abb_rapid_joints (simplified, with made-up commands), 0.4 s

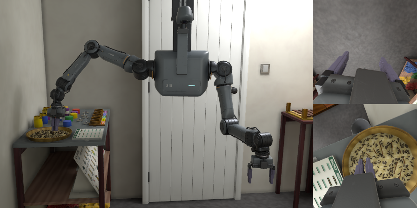R joints 33 120 -97 90 -7 29 85, 142 -760 906, 34 -1 -94, -4 -100 -1, 10. L joints 15 5 14 84 7 -99 -22, 502 383 762, 0 0 -100, 0 -100 0, 94. Torso joints 418. Base. Camera 2040 -65 1439, -98 -4 -19, -4 100 1
T_ROB_R: MoveAbsJ [33.0,120.2,-97.5,90.3,-7.4,28.7,84.8], v10, fine, tool0;
T_ROB_R: g_MoveTo 9.7;
T_ROB_L: MoveAbsJ [14.8,5.0,13.7,83.8,7.4,-99.4,-21.8], v10, fine, tool0;
T_ROB_L: g_MoveTo 94.0;
Set_torso [418.0];
Set_base [0.0,0.0,0.0];

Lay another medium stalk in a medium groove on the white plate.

T_ROB_R: MoveAbsJ [33.1,107.6,-94.8,66.5,-11.3,37.8,88.6], v300, fine, tool0;
T_ROB_R: g_MoveTo 9.9;
